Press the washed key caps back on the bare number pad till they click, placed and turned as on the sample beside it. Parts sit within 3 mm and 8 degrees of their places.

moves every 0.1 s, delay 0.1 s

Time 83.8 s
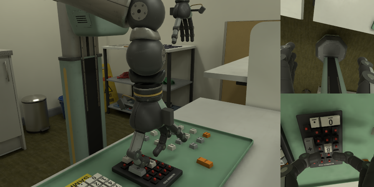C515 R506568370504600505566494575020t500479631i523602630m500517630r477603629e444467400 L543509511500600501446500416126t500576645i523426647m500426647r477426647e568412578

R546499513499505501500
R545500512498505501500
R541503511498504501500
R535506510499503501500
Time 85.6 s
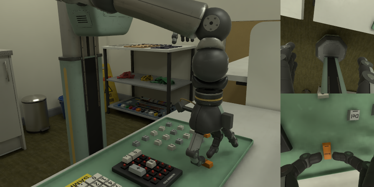C515 R537574377502600502573498568018t500481629i523602630m500517630r477603629e479475415 L544509511499600501446500416126t500576645i523426647m500426647r477426647e568412578

R498503502t500505499m500495500
R498503502m500495500
Rt500504500
Rt500500499m500498499r500499501
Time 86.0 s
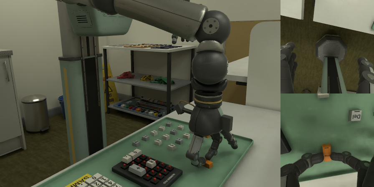C515 R536576377502600502573498568010t500485629i523602630m500513631r477603629e479475415 L544509512499600501446500416126t500576645i523426647m500426647r477426647e568412577

Rt500501498i500498502m500496497r500495505
Ri500494505r500494505
R499497502t500503499i500493506m500495498r500494505
R498489502t500503499i500493505r500494505
R495481501i500495504r500494505
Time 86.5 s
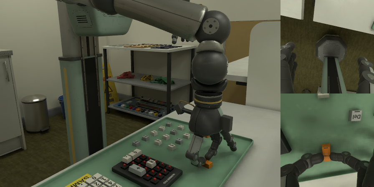C515 R537575377502600502573498568010t500484628i523596635m500512630r477597634e478474414 L544509511499600501446500416126t500576645i523426647m500426647r477426647e568412577

R481479499500499500500i500496503r500494504
R466481497500497500500i500496503r500497502
R453488495500496500500i500499501e450488475
R447495494500496500500r500497502e446490480
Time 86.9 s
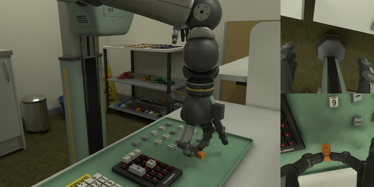C515 R529568376501600501572498569010t500485629i523591638m500512630r477590639e466470407 L544509512499600501446500416126t500576645i523426647m500426647r477426647e568412578

R445499494500496500500
R446499493500495500500
R448499494500495500500
R453499495500496500500
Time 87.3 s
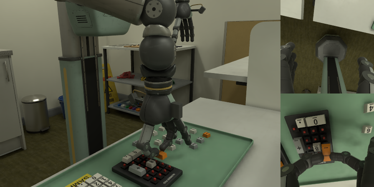C515 R505567373502600501567498574010t500485629i523591639m500512630r477588640e442466400 L544509511499600501446500416126t500576645i523426647m500426647r477426647e568412578

R462501496500497501500
R473502497
R487501499
R495500500
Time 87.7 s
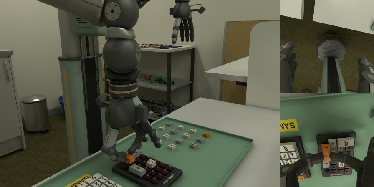C515 R488568371501600501564498577010t500485629i523591639m500512630r477588641e426466399 L544509511499600501446500416126t500576645i523426647m500426647r477426647e568412578

hold
hold
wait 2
R500498501
R501498501
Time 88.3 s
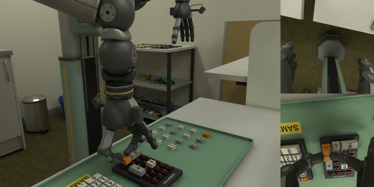C515 R488568371501600501564498577010t500485629i523591639m500512630r477588641e426466399 L544509511499600501446500416126t500576645i523426647m500426647r477426647e568412578

hold
hold
hold
R500500502500499500500
R501502502
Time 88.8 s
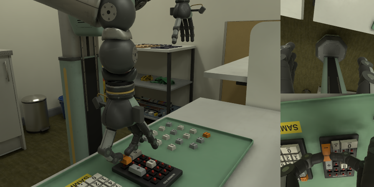C515 R488568371501600501564498577010t500485629i523591639m500512630r477588641e427466399 L544509511499600501446500416126t500576645i523426647m500426647r477426647e568412578

R501504502
R500504501
R499502501
R499501501
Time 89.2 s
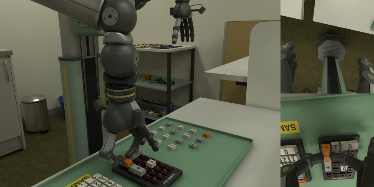C515 R488570371501600501563498577010t500485629i523591639m500512630r477588641e427466399 L544509511499600501446500416126t500576645i523426647m500426647r477426647e568412578

hold
hold
R500499502
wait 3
R500499501500500499500t500502499m500498499
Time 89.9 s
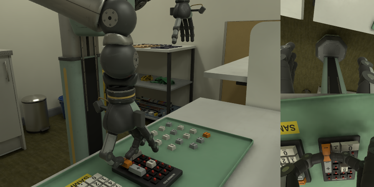C515 R488570371501600501563498577010t500485629i523591639m500512630r477588641e428467399 L544509511499600501446500416126t500576645i523426647m500426647r477426647e568412578

R500499501501500499500t500501500m500499500
R499498501t500499500m500501500
R499497501
R500494501501500498500t500498500m500502500
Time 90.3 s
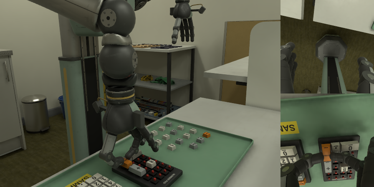C515 R488570371502600502563497577010t500484629i523591639m500512630r477588641e427467399 L544509511499600501446500416126t500576645i523426647m500426647r477426647e568412578

R501492502503500497500t500497500i500506496m500504500r500507495
R504494507r500509493
R508498512501500499500i500505496r500510493
R506501510i500507494r500509493
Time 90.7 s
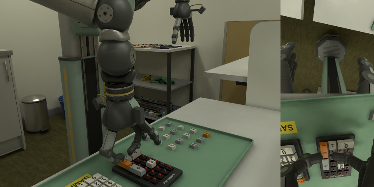C515 R490568373505600505563493577016t500482629i523595635m500516630r477594636e426466399 L544509511499600501446500416126t500576645i523426647m500426647r477426647e568412578

R502503505i500506495r500506495
R500505502i500505496r500504497
R499505501
R499505501i500501499
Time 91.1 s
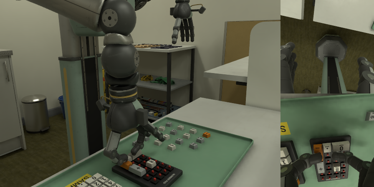C515 R491570374505600505563493577017t500482628i523602630m500516630r477602630e427467399 L544509511499600501446500416126t500576645i523426647m500426647r477426647e568412578

R499506501
Rt500499502r500502498
R500504502
R500504502t500498504i500502498
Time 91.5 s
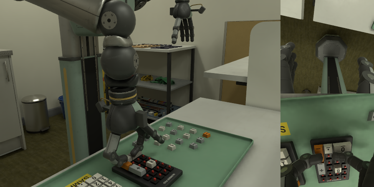C515 R491571374505600505563493577016t500483626i523601631m500516630r477601631e427468399 L544509512499600501446500416126t500576645i523426647m500426647r477426647e568412577

hold
R500502502t500497505
R502496504
R505489507t500497505
R516490518500500500500e511494499
R527494529t500501499e521498499
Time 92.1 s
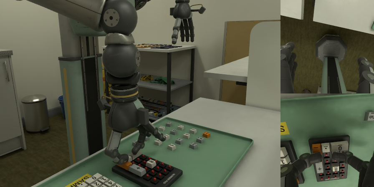C515 R493569376505600505563493577019t500480631i523601631m500516630r477601631e428466399 L544509511499600501446500416126t500576645i523426647m500426647r477426647e568412577

R534497536499501501500
R537498538t500502497
R538498538
R536499538499500501500
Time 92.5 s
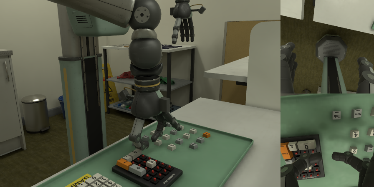C515 R508568391504600504564494577018t500481629i523601631m500516630r477601631e440468400 L544509512499600501446500416126t500576645i523426647m500426647r477426647e568412578

R536499539
R537499539e539503509
R536499538499501500500e540502511
R536499537499501501500
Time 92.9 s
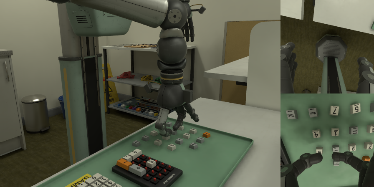C515 R524568407503600503564496577017t500482629i523601631m500516630r477601631e456469403 L544509511499600501446500416126t500576645i523426647m500426647r477426647e568413578

R534502535
R530506532
R519512521
R508516510
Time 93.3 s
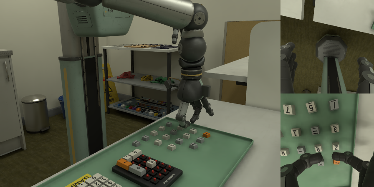C515 R537569419501600502565497576017t500482629i523601631m500516630r477601631e468471408 L544509512499600501446500416126t500576645i523426647m500426647r477426647e568412578

R501511503
R500503501
R499499500499500500500
R499499501
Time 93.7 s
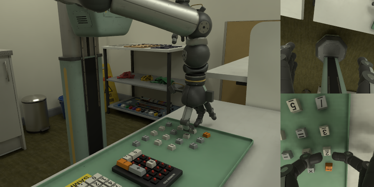C515 R539574422502600502565497576017t500482629i523601631m500516630r477601631e471474410 L544509511499600501446500416126t500576645i523426647m500426647r477426647e568412578

hold
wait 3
R499499500
hold
hold
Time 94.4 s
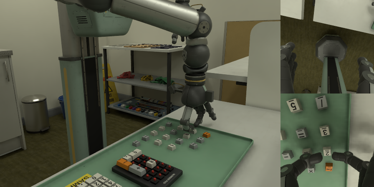C515 R539574422501600502565498576017t500482629i523601631m500516630r477601631e471474410 L544509512499600501446500416126t500576645i523426647m500426647r477426647e568412578

hold
R499502501t500503500i500502498m500497500r500502498
R499504502500499500500t500504500m500496500
R499503502t500504500m500496500
Rt500499500m500499500r500502498
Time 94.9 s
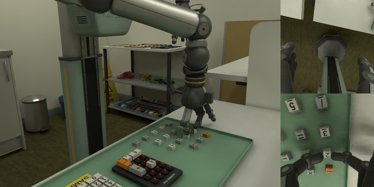C515 R539575422501600502564498577012t500484629i523600631m500514630r477601631e472475410 L544509512499600501446500416126t500576645i523426647m500426647r477426647e568412578

Rt500501499i500501499m500497498r500500499
Rt500502499i500497502m500495498r500497503
Ri500495504m500496498r500495504
R500497500t500503499i500495504r500495504
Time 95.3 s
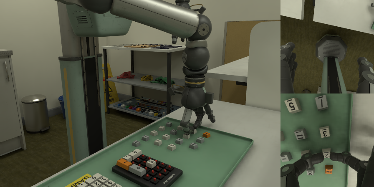C515 R539576422501600502564498577010t500485629i523597634m500512630r477598634e472475411 L544509512499600501446500416126t500576645i523426647m500426647r477426647e568412578

R499490500i500497502m500496498r500496503
R497481498r500496503
R486479487m500495498
R475481475
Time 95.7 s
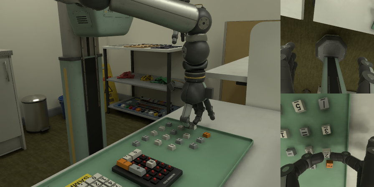C515 R537569419501600501564498577010t500485629i523589640m500512630r477592638e468472408 L544509512499600501446500416126t500576645i523426647m500426647r477426647e568412578

R466489466e468489485
R463496462501499499500
R461499459t500504498i500503498
R460500460
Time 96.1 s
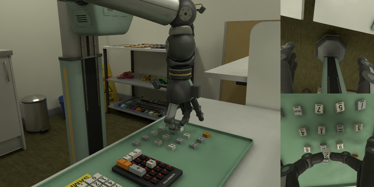C515 R521567403502600503563497577010t500485629i523588641m500512630r477591638e452468402 L544509511499600501446500416126t500576645i523426647m500426647r477426647e568412577

R461499461
R462499461
R464499463
R466500466
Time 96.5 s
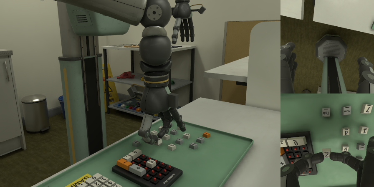C515 R507567388502600503563496577010t500485629i523589640m500512630r477591638e440467400 L544509511499600501446500416126t500576645i523426647m500426647r477426647e568412577

R472501473e486496498
R481502481
R491500490
hold
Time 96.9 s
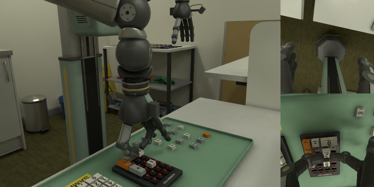C515 R496568377502600503563496577010t500485629i523589640m500512630r477591638e432466399 L544509511499600501446500416126t500576645i523426647m500426647r477426647e568412578

hold
hold
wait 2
R500499502
hold
